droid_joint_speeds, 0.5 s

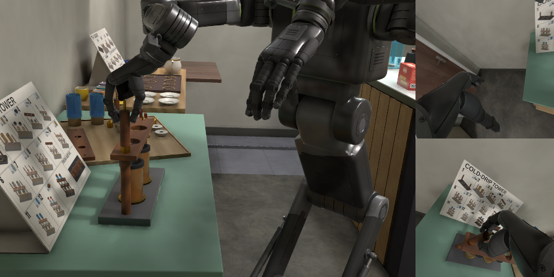R joints 85 20 -87 79 51 -107 112, 566 -146 255, 0 0 -100, 52 -85 0, 18, tips 14 30 124, 23 64 126, 6 62 126, -10 42 56, -22 42 51. L joints 114 49 -110 109 71 -66 66, 512 200 344, 0 0 -100, -100 0 0, 96, tips 15 12 123, 21 -106 124, 4 -106 125, -13 -107 122, -28 -104 102. Torso joints 376. Base. Camera 1140 632 528, -70 -65 -31, -69 72 4

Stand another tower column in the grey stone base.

[0.41, 0.03, -0.24, 0.04, 0.40, 0.01, 0.03, 0.60, 0.003, -0.018, 0.000, 0.000, 0.018, 0.000, 0.001, 0.023, -0.001, 0.000, -0.004, 0.012, 0.001, -0.005, 0.011, 0.01, 0.00, 0.00, 0.00, 0.01, -0.01, 0.00, 0.00, 0.000, 0.000, 0.000, 0.000, 0.000, 0.000, 0.000, 0.000, 0.000, 0.000, 0.000, 0.000, 0.000, 0.000, 0.000, -0.003, 0.000, 0.000, 0.000]
